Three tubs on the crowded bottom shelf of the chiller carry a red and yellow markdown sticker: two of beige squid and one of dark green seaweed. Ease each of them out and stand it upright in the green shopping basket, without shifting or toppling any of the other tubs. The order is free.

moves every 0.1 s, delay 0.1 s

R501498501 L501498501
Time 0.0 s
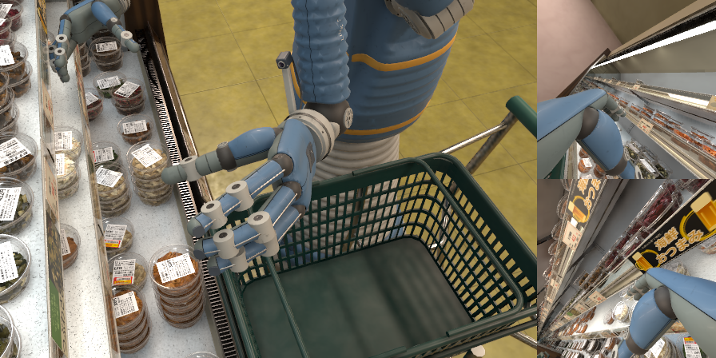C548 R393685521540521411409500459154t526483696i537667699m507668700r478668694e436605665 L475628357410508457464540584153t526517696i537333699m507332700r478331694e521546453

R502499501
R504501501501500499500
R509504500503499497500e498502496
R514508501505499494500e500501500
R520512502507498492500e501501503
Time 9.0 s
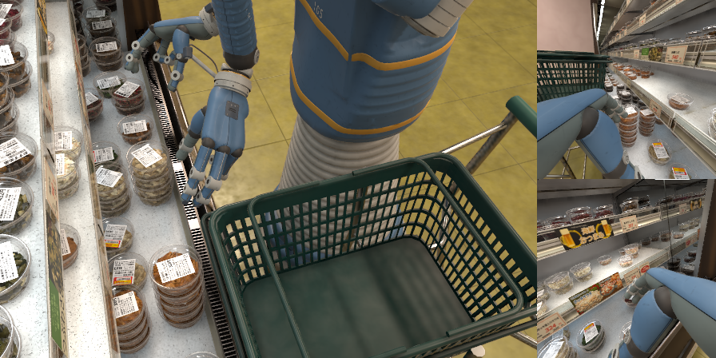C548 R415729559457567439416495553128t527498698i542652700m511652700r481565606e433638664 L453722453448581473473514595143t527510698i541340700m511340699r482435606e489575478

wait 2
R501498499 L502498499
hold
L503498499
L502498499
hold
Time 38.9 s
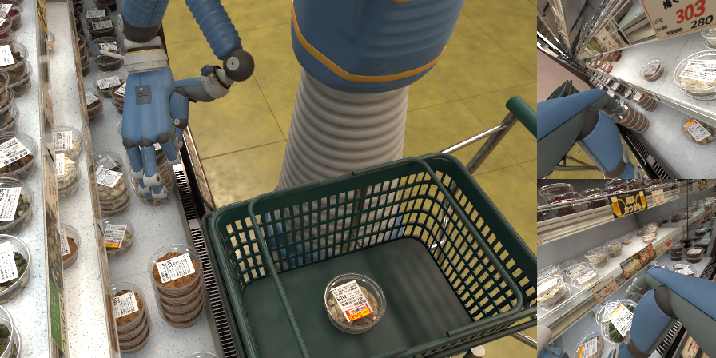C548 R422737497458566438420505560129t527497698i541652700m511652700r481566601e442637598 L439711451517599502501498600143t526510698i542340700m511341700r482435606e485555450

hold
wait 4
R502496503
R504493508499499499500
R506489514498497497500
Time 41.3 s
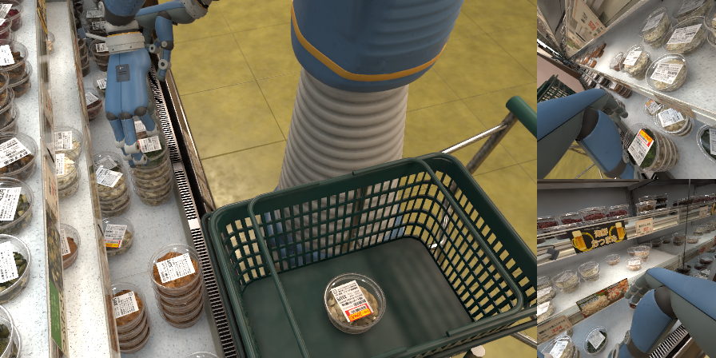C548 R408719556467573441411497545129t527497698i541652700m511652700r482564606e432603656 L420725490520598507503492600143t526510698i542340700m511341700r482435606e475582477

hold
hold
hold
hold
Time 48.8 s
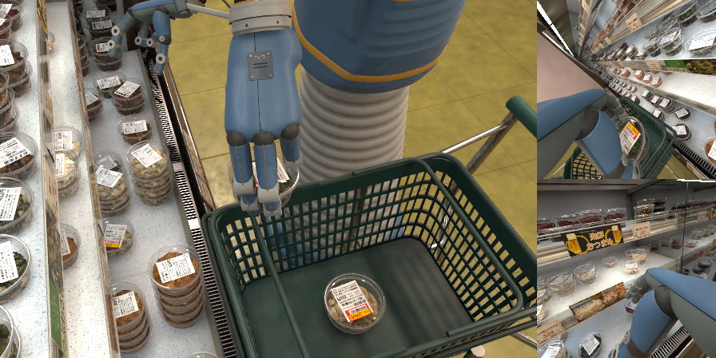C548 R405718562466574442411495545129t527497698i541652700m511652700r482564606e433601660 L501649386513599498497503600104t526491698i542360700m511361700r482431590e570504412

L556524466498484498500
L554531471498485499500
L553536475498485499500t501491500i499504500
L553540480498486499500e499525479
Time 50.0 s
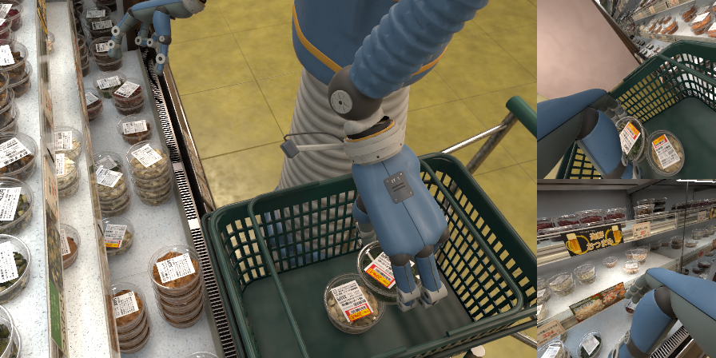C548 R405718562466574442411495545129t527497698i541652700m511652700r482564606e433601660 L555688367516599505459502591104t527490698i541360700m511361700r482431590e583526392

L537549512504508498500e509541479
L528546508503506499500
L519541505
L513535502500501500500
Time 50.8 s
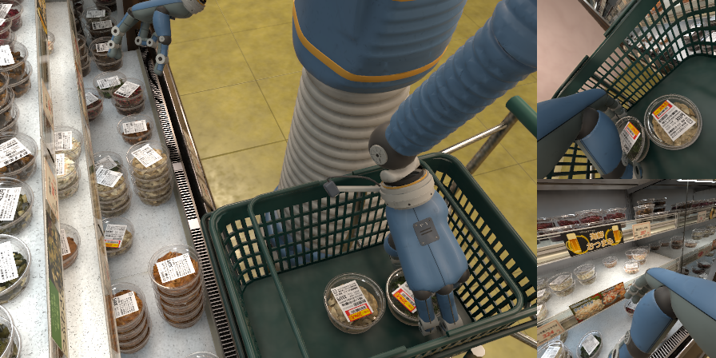C548 R405718562466574442411495545129t527497698i541652700m511652700r482564606e433601660 L572716371520598510468497595104t527490698i541360700m511361700r482431590e589550381

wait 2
L501498501
Lt500495500
Lt500498500i500501500m500501500
Lt500501500i500499500m500499500e503503499
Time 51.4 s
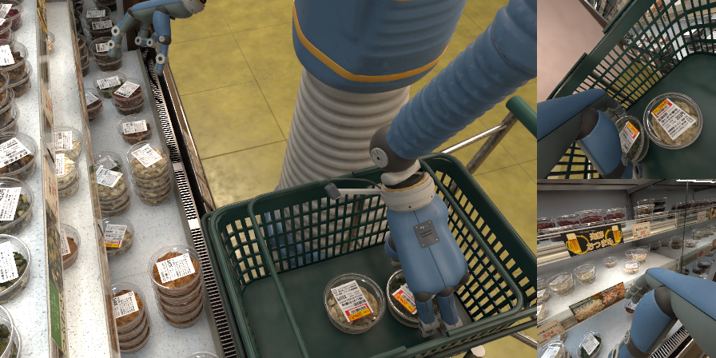C548 R405718562466574442411495545129t527497698i541652700m511652700r482564606e433601660 L572718371519598510468497595102t527490698i541360700m511361700r482431590e589551381

Lt500502500i500498500m500498500
Lt500503500i500497500m500496500
Lt500504500i500496500m500496500
Lt500511500i500489500m500490500r500502506
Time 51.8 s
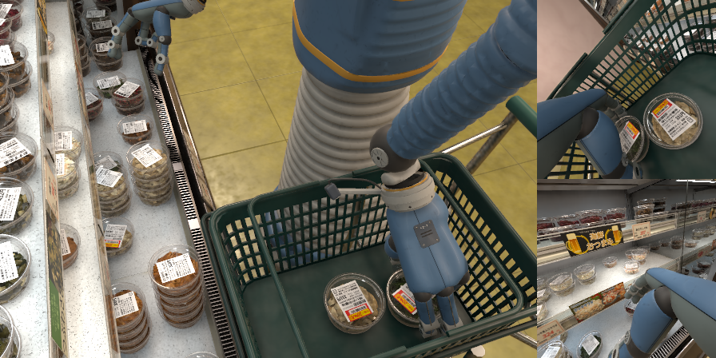C548 R405718562466574442411495545129t527497698i541652700m511652700r482564606e433601660 L572718371519598510468497595108t527492698i541358700m511358700r482431590e590552381

Lt500517500i500483500m500483500r500502508
Lt500513501i500487500r500502509
Lt500507500r500501508
Lr500502507
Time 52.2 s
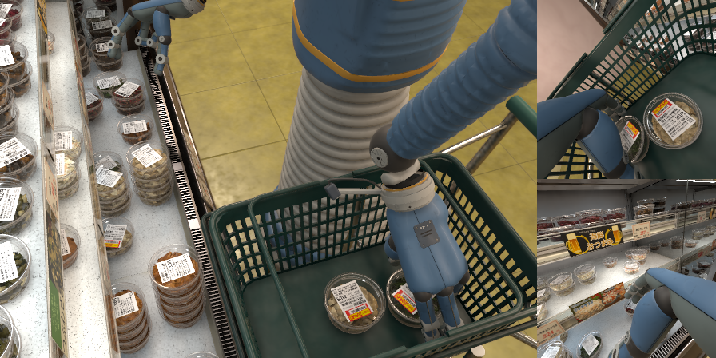C548 R405718562466574442411495545129t527497698i541652700m511652700r482564606e433601660 L572718371519598509468497595142t527510698i542340700m511341700r482434600e590552380

Lr500501505
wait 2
Lr500500501
hold
L500498503
hold
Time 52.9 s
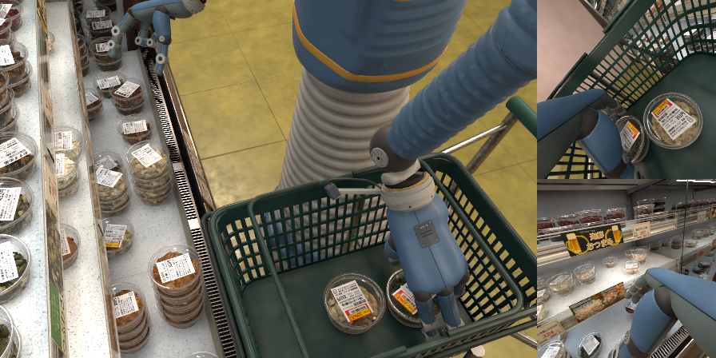C548 R405718562466574442411495545129t527497698i541652700m511652700r482564606e433601660 L572718371519598509468497595143t527510698i542340700m511341700r482435606e590552380

hold
hold
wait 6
L500496501
L499490502
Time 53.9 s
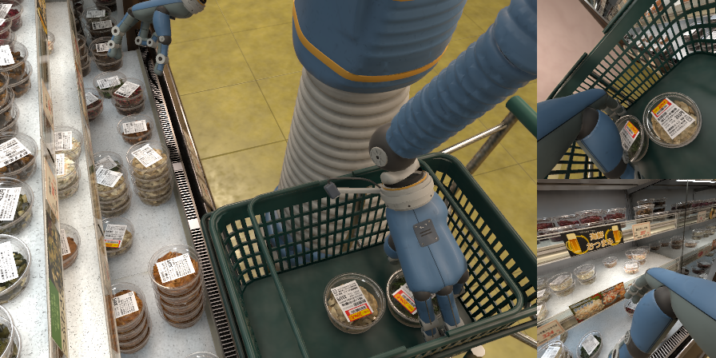C548 R405718562466574442411495545129t527497698i541652700m511652700r482564606e433601660 L572718371519598509468497595143t527510698i542340700m511341700r482435607e590552380

L497482502
L491473502500500499500
L484465501501499498500e485471511
L473458500502499496500e481467513
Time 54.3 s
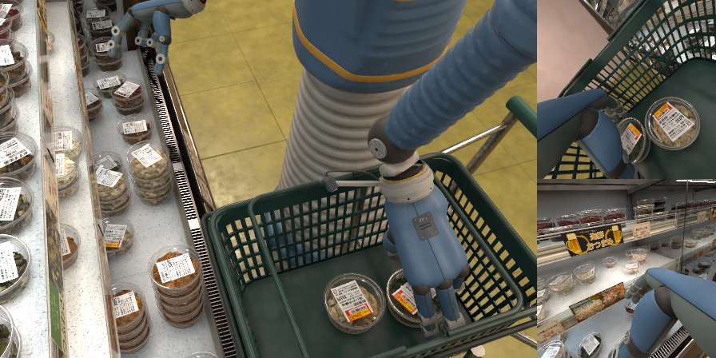C548 R405718562466574442411495545129t527497698i541652700m511652700r482564606e433601660 L570712371519598509468497595143t527510698i542340700m511341700r482435607e588547382

L464453498502499496500e478465516
L457449497502500498500e481462518
L455446496502501500500e488461521
L455445494502503504500e498462522
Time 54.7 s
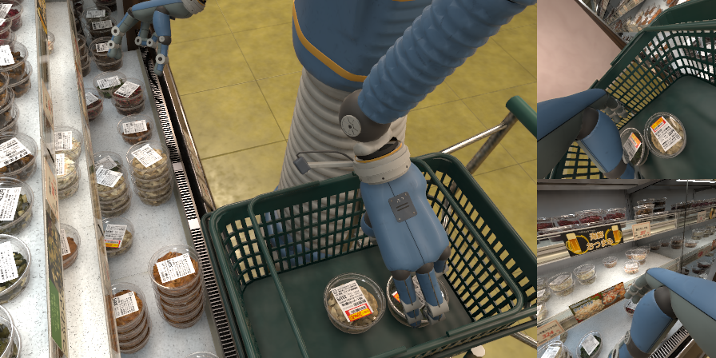C548 R405718562466574442411495545129t527497698i541652700m511652700r482564606e433601660 L558696371522597511467497594143t527510698i542340700m511341700r482435607e583534388

L455445493501504506500e502462524
L456445492500504508500e491455531
L455446493499503509500e477449540
L454447494498502511500e477452541
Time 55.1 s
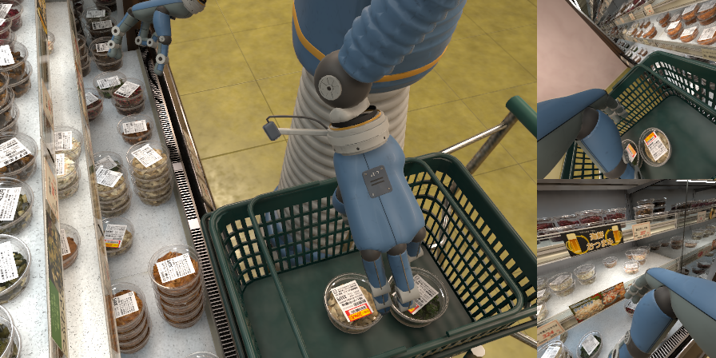C548 R405718562466574442411495545129t527497698i541652700m511652700r482564606e433601660 L542678368516598512471493595143t527510698i542340700m511341700r482435607e583520396

L451448497497502512500e476457542
L449452503495502512500e481467535
L447457509494503511500
L444467517494505509500
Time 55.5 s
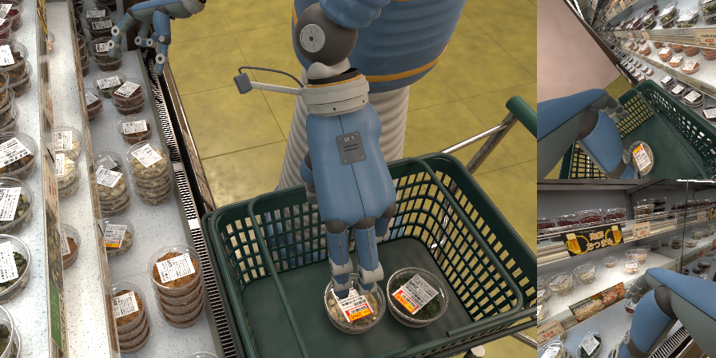C548 R405718562466574442411495545129t527497698i541652700m511652700r482564606e433601660 L524661367503600508474493596143t527510698i542340700m511341700r482435607e576503411

L441475523494507508500
L439485528494510507500
L438491531495512506500
L438497533496513506500
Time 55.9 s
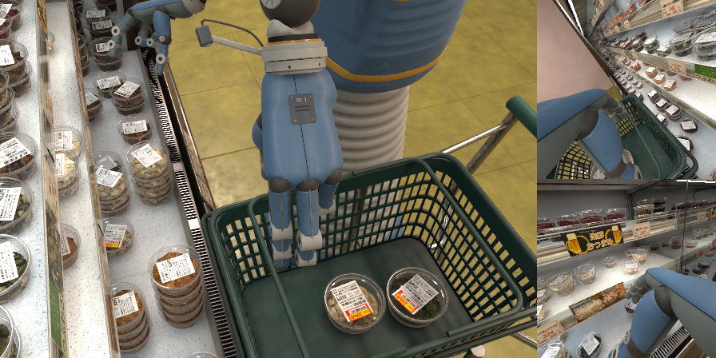C548 R405718562466574442411495545129t527497698i541652700m511652700r482564606e433601660 L503654374495600500482499598143t527510698i542340700m511341700r482435607e569498418

L439500534495513506500
L440503534494514507500
L441506535493515507500e455515503
L442511537493515508500
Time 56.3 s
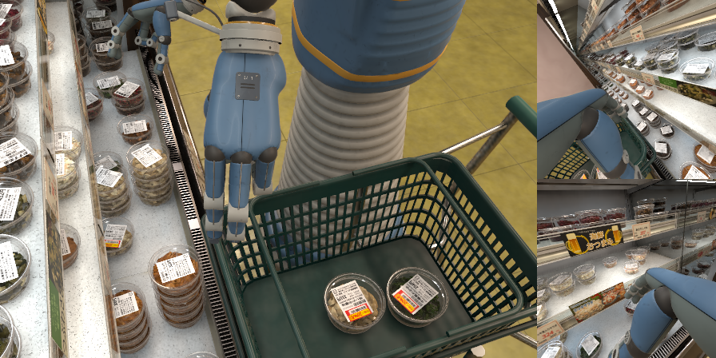C548 R405718562466574442411495545129t527497698i541652700m511652700r482564606e433601659 L481654385489599494498506600143t527510698i542340700m511341700r482435607e554499422

L444517539494514508500
L449525540497512508500
L455532540501510508500
L462540540504507508500
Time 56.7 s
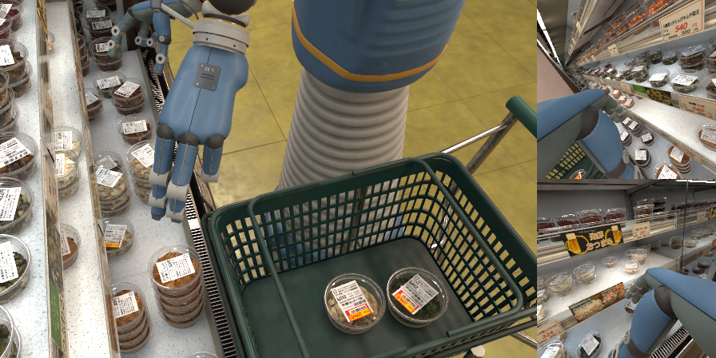C548 R405718562466574442411495545129t527497698i541652700m511652700r482564606e433601659 L462660397481598489513513598143t527510698i542340700m511341700r482435607e538506425

L468545538507504508500
L473551537509502508500
L477554535510501507500e467554481
L480557532509501507500
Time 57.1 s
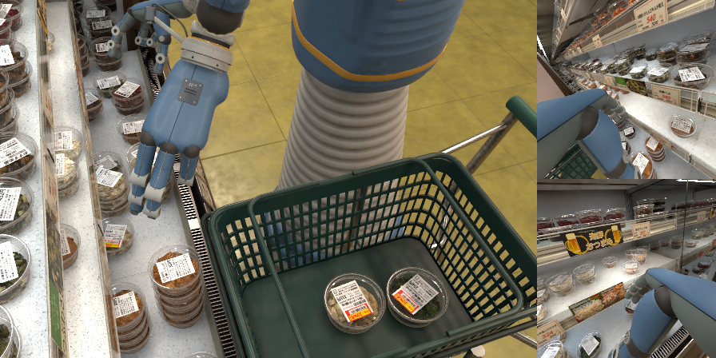C548 R405718562466574442411495545129t527497698i541652700m511652700r482564606e433601660 L451674410474596496516509598143t527510698i542340700m511341700r482435607e523518423

L482559531508501507500
L483560529507502507500
L484560530506503506500
L484561529504505505500
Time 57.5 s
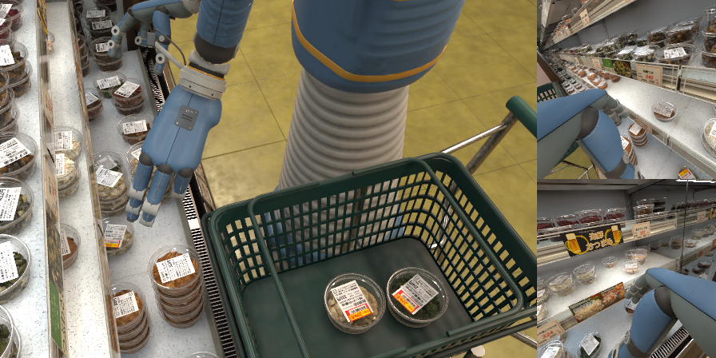C548 R405718562466574442411495545129t527497698i541652700m511652700r482564606e433601660 L443694421467594504517501599143t527510698i542340700m511341700r482435607e512537419

L484561529502506505500
L485561529501507504500
L485561528500507502500
L485562527500508501500e474564517
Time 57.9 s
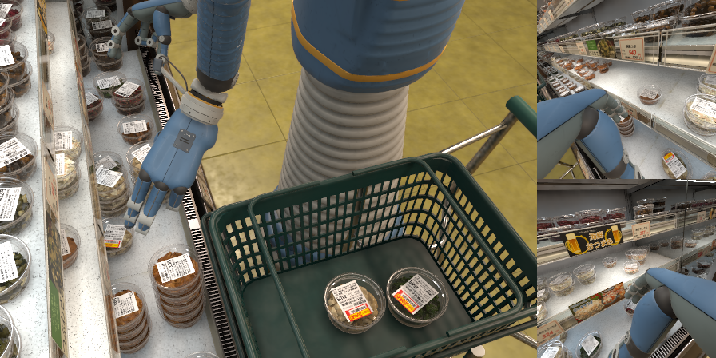C548 R405718562466574442411495545129t527497698i541652700m511652700r482564606e433601660 L436717433464593510524499597143t527510698i542340700m511341700r482435607e501558421

L485563526500507500500e479565516
L484563522502503502500e483567515
L482563518504498505500
L480558511507492510500
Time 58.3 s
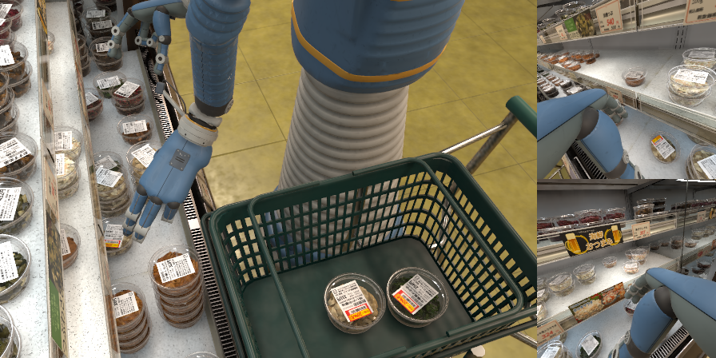C548 R405718562466574442411495545129t527497698i541652700m511652700r482564606e433601660 L430739442464592513530498595143t527510698i542340700m511341700r482435607e493579427

L478553506510489513500
L473548500510489517500
L468544497508492518500
L467536497502501515500
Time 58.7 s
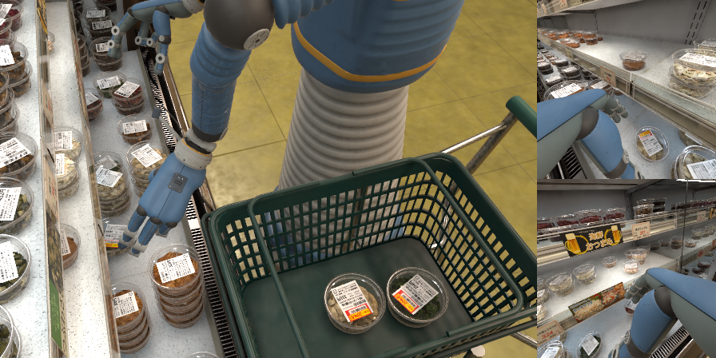C548 R405718562466574442411495545129t527497698i541652700m511652700r482564606e433601660 L419757446449584518520491598143t527510698i542340700m511341700r482435607e492602429

L468527498495509510500
L474516499490514505500
L481509500488514502500
L488504500490511501500
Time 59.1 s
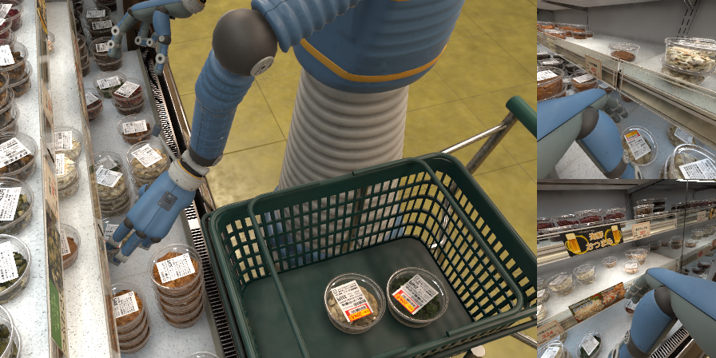C548 R405718562466574442411495545129t527497698i541652700m511652700r482564606e433601660 L408767446443579521531498595143t527510698i542340700m511341700r482435607e494618434

L493502499492508500500
L497500498495504500500
hold
hold
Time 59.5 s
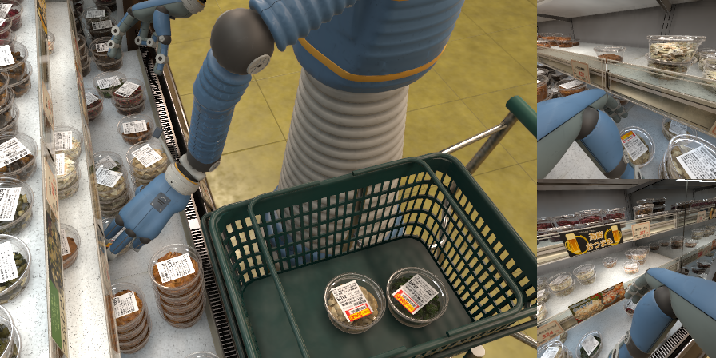C548 R405718562466574442411495545129t527497698i541652700m511652700r482564606e433601660 L405768446444581519540506592143t527510698i542340700m511341700r482435607e493621438

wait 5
L502499498
hold
hold
hold
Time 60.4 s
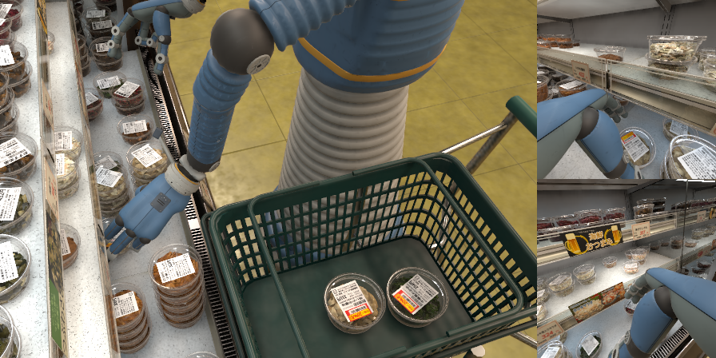C548 R405718562466574442411495545129t527497698i541652700m511652700r482564606e433601660 L405768446444581518539506592143t527510698i542340700m511341700r482435607e493621438

L495503502t500496500i500503500m500503500
L489509505t500494500i500505500m500504500
L485515507t500494500i500505500m500504500
L485518507t499495500i500504500m500505500
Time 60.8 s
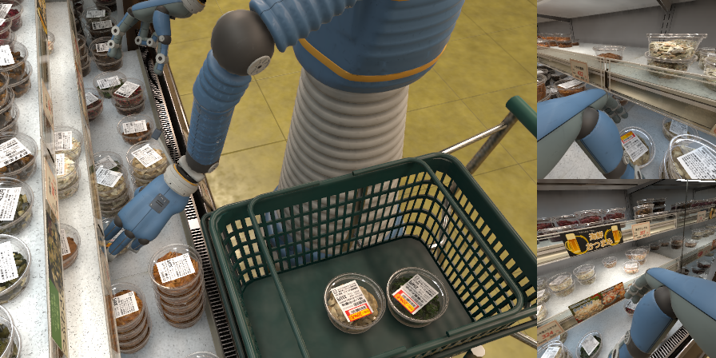C548 R405718562466574442411495545129t527497698i541652700m511652700r482564606e433601660 L403769447444581519540506592136t527506698i541344700m511343700r482435607e493622440

L490518504t499494500i500505500m500505500
L495516502t500495500i500504500m500505500
L500510499t500495500i500504500m500505500
Lt500495500i500504500m500505500
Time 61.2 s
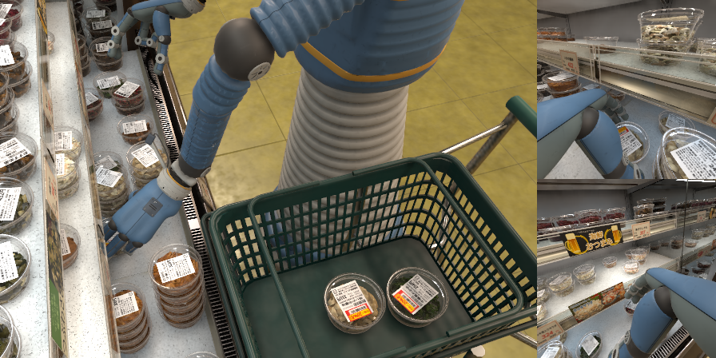C548 R405718562466574442411495545129t527497698i541652700m511652700r482564606e433601660 L398776449444581519540506592123t526499698i541350700m511349700r482435607e493630445

Lt500495500i500505500m500505500
L501498500t500495500i500499500m500505500
Lt500495500m500505500
Lt500501500m500505500
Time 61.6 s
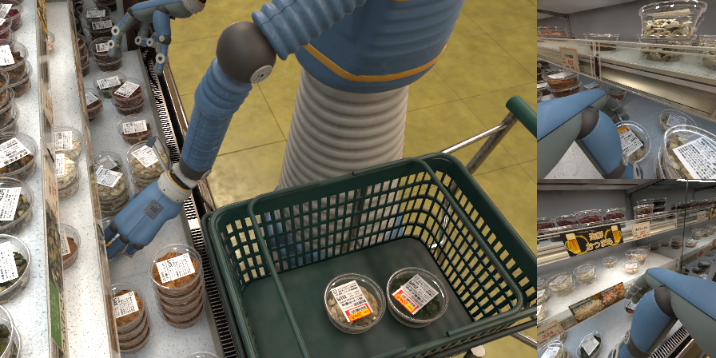C548 R405718562466574442411495545129t527497698i541652700m511652700r482564606e433601660 L398778448444581519539506592113t527493698i541354700m511355700r482435607e494631446

Lt500502500m500505500
Lt500502500m500505500
Lm501505500
Lt500497500i500501500m501500499r500500499
Lt500493500i500503500m500501499r500500496
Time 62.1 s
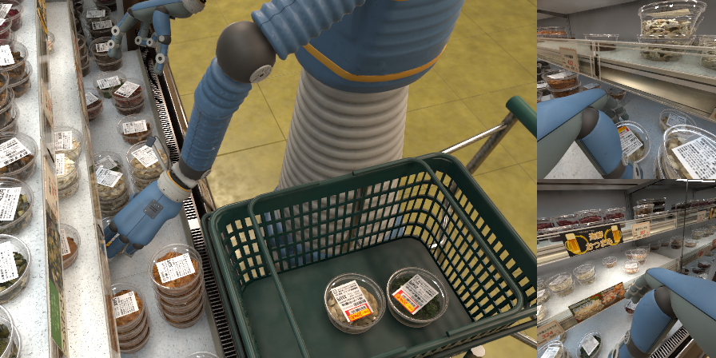C548 R405718562466574442411495545129t527497698i541652700m511652700r482564606e433601660 L398778448444581518539506592111t526494698i541351700m511362700r482435607e494631446

Lt500490500i500504500m500502499r500500495
Lm500504500r500500495
Lt501492501i500505501m500507500r500500495
Lt501492501r500500495
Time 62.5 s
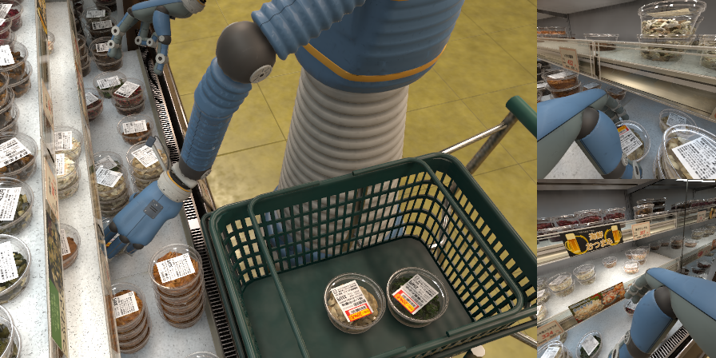C548 R405718562466574442411495545129t527497698i541652700m511652700r482564606e433601660 L398778449444581518539506592106t526490698i541354700m511361699r482435601e494632446

Lr500499496
Lt500491500i500503500r500499496
Lr500499496
L504495499r500499496
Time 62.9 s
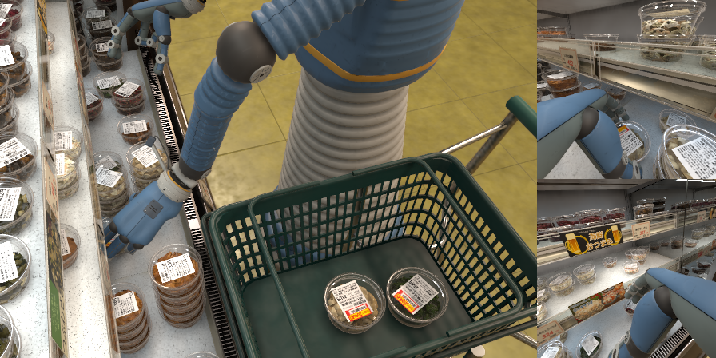C548 R405718562466574442411495545129t527497698i541652700m511652700r482564606e433601660 L398778448444581518539506592106t527490698i542355700m511362700r482434596e494632446

L508490499500499500500
L515486498501496500500r500498498
L521486498503491500500
L531483498503488499500
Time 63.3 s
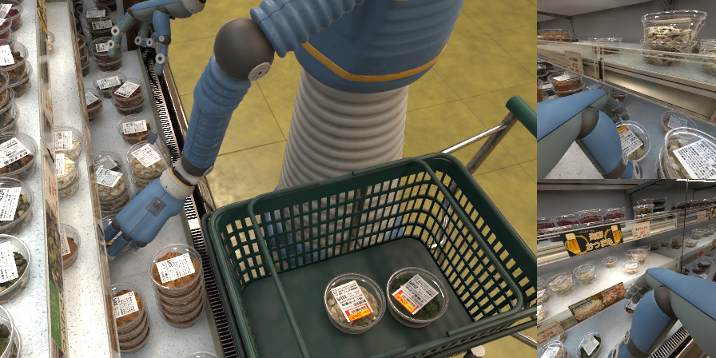C548 R405718562466574442411495545129t527497698i541652700m511652700r482564606e433601660 L401775448444581517537506593105t527490698i542355700m511362700r482432591e493629445

L541476497502487497500
L546464495501490496500
L545454493
L539445489500500498500
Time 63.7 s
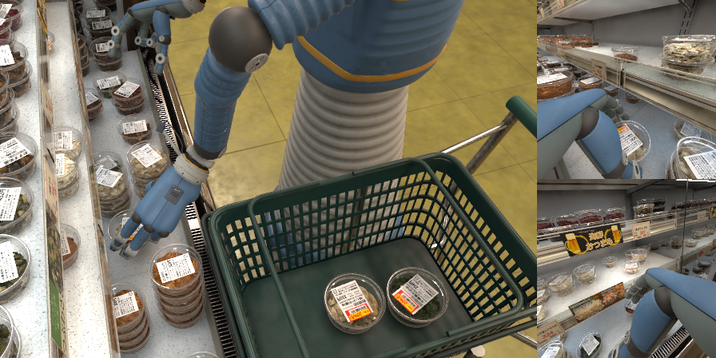C548 R405718562466574442411495545129t527497698i541652700m511652700r482564606e433601660 L415766447444582510523504597105t527490698i542355700m511362700r482432591e492620439

L532439487500505499500e508444463
L525436483500508499500
L520435479500508499500
L516435476500506500500
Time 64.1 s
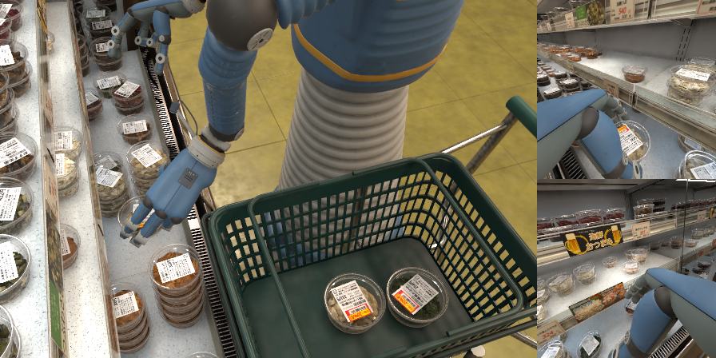C548 R405718562466574442411495545129t527497698i541652700m511652700r482564606e433601660 L425746442445583512528504596105t527490698i542355700m511362700r482432591e494601427

L513435474
L512435472500501501500
L511435471500499502500
L511436470499497502500
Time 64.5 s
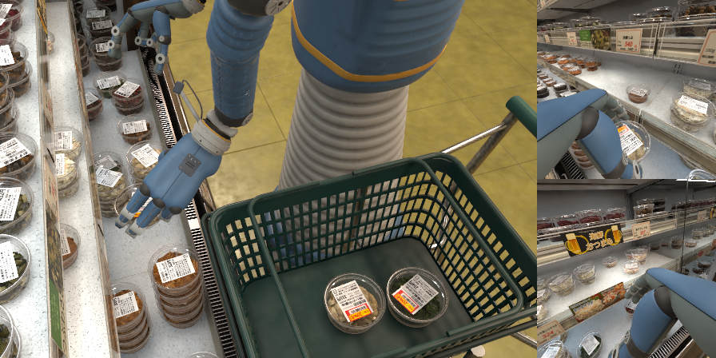C548 R405718562466574442411495545129t527497698i541652700m511652700r482564606e433601660 L429724433446583514531505595105t527490698i542355700m511362700r482432591e500580416

L510436470499496502500
L510436469498495502500
L511437468498494502500
L512437468497494503500
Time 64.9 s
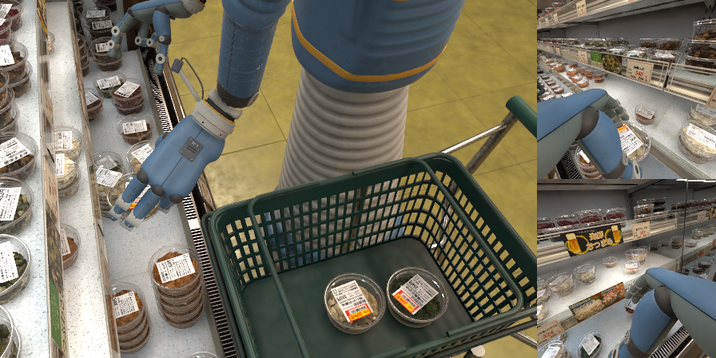C548 R405718562466574442411495545129t527497698i541652700m511652700r482564606e433601660 L432702423443582510527506596105t527490698i542355700m511362700r482432591e510560410

L513438467497493503500
L515440466497492503500e534459492
L519442464497490503500e536462492
L522444463497489503500
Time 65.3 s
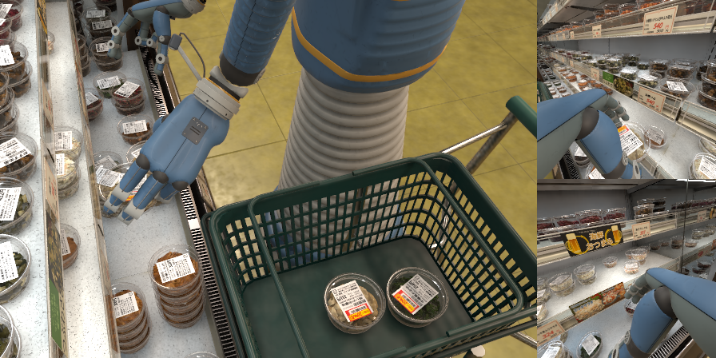C548 R405718562466574442411495545129t527497698i541652700m511652700r482564606e433601660 L437682411440580503519510598105t527489698i542355700m511362700r482432591e522543406

L525446462497489503500
L527448461497490503500
L531451459497491503500
L535455459497493503500
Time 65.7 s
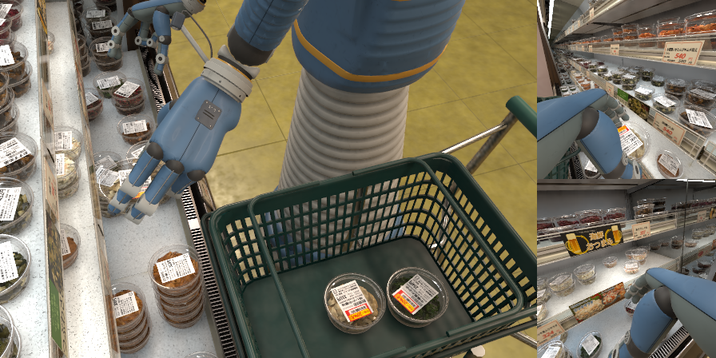C548 R405718562466574442411495545129t527497698i541652700m511652700r482564606e433601660 L445664397438578494507513599105t527489698i542355700m511362700r482432591e537531403

L541460458497495503500
L548467459497499503500
L555476461498502502500
L560484466498505501500e569489493
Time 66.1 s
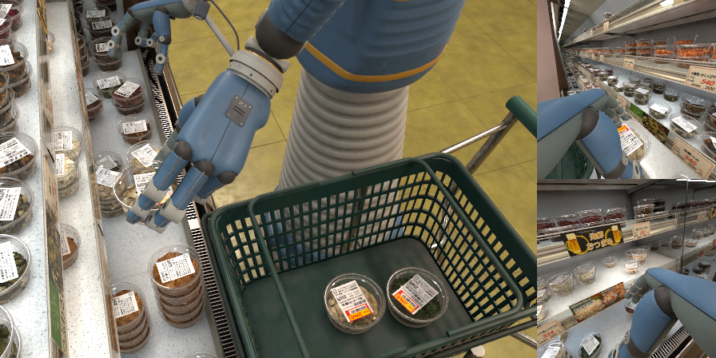C548 R405718562466574442411495545129t527497698i541652700m511652700r482564606e433601660 L458651382436576490503516599105t527489698i542355700m511362700r482432591e558522399

L564491471498507501500e558486502
L566494476498507501500e541479513
L568497480498507501500e526475519
L569498484499506500500i500504500m500505500r500499499e513474522
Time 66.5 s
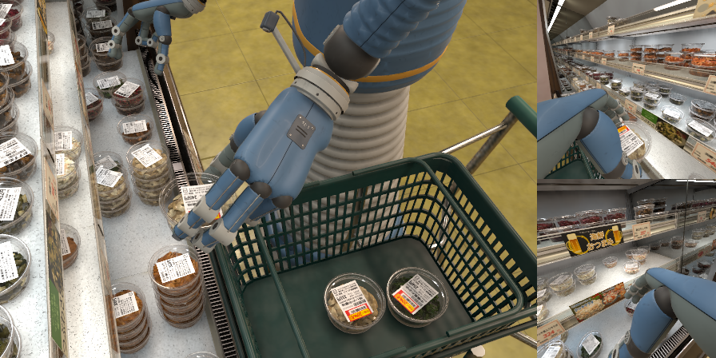C548 R405718562466574442411495545129t527497698i541652700m511652700r482564606e433601660 L480649372433574496513517598103t526488698i542355700m511363700r482432591e584517398

L570500487499506500500e503476520
L571503489499506499500e493482516
L571508491499506499500e481489510
L568515493500506498500e468499501
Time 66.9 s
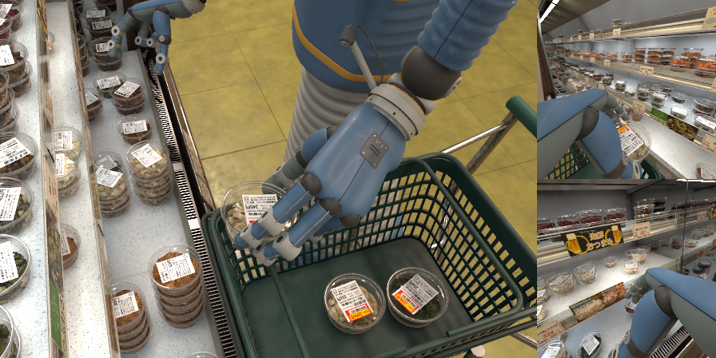C548 R405718562466574442411495545129t527497698i541652700m511652700r482564606e433601660 L503649367432573501521518596102t526488698i542356700m511364700r482431590e590509405

L563525494502506496500e455511491
L554534494503506495500e447524482
L544541493503506494500e459533476
L533548493504504493500
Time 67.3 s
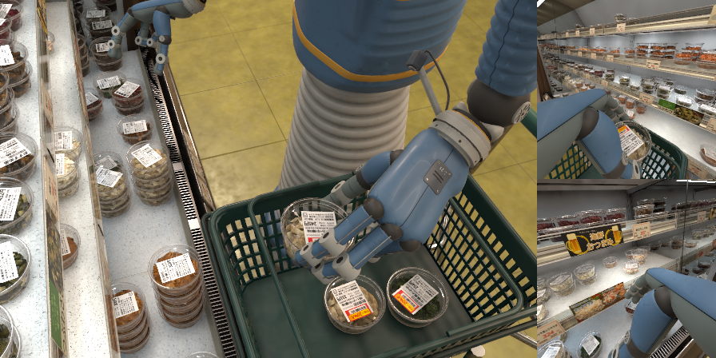C548 R405718562466574442411495545129t527497698i541652700m511652700r482564606e433601660 L524659365435575508530516594102t526488698i542356700m511364700r482431590e580511403

L519555492504501493500
L505559491505496493500
L488560490505491494500
L473557490505487495500
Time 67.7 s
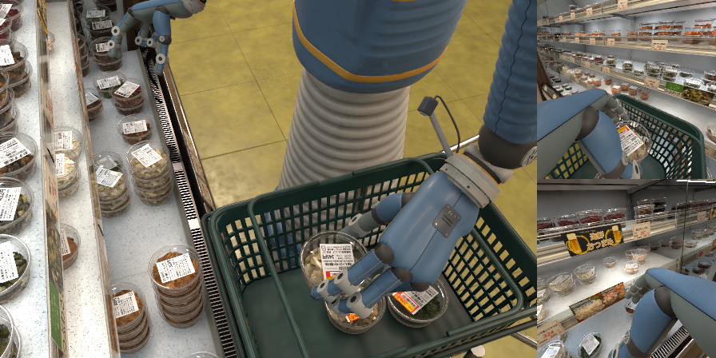C548 R405718562466574442411495545129t527497698i541652700m511652700r482564606e433601660 L530679362440579514532508594102t526488698i542356700m511364700r482431590e576526393

L462552492504486496500
L459549494502488497500
L465549496499492496500
L475548496497497496500
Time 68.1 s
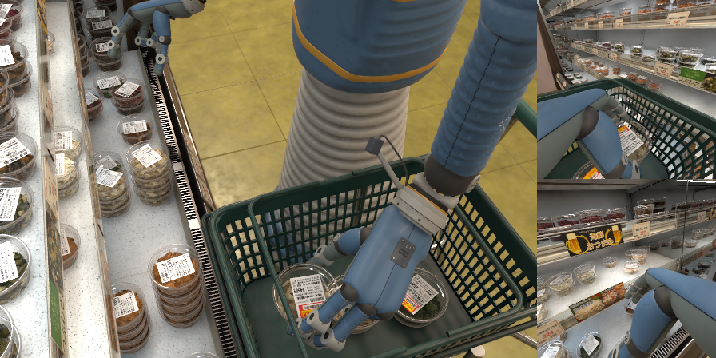C548 R405718562466575442411495545129t527497698i541652700m511652700r482564606e433601660 L520696359441580511520502598102t526488698i542356700m511364700r482431590e573540385

L488543494497499496500
L497536491
L502527490
L502519492
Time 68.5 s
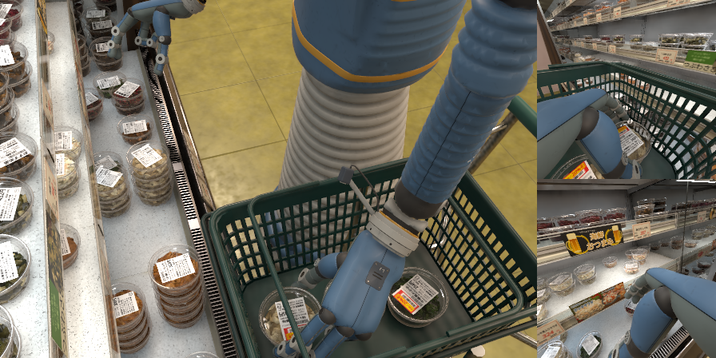C548 R405718562466574442411495545129t527497698i541652700m511652700r482564606e433601660 L514714356444583507518503598102t526488698i542356700m511364700r482431590e571556381

L501510496
Lt501491500i500504500m500505499
hold
hold
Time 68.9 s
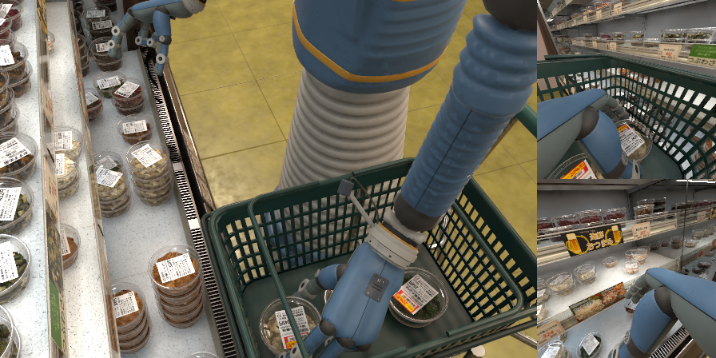C548 R405718562466574442411495545129t527497698i541652700m511652700r482564606e433601660 L514718354444583507518503598101t527488698i542356700m511365700r482431590e572561379

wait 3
Lt500495500i499503500m500502500
Lt500499500i500501500m500501500
Lt500501500i500499500m500499500
Lt500502500i500497500m500497500
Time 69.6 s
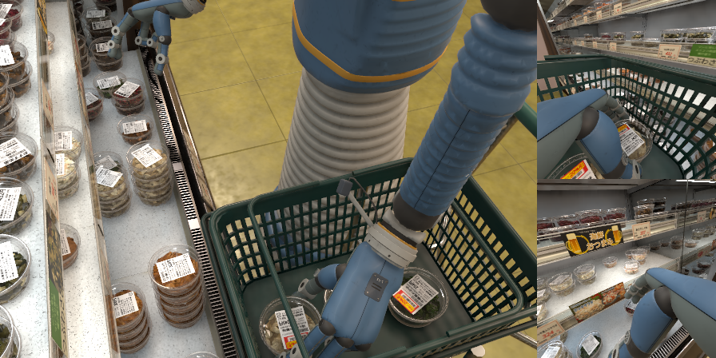C548 R405718562466574442411495545129t527497698i541652700m511652700r482564606e433601660 L514718354444583507517504598102t527488698i542356699m511365700r482431590e572561379

Lt500503500i500496500m500496500
Lt500506500i500495500m500493500r500501502
Lt500514500i500491500m500484500r500502507
Lt500512500r500504510
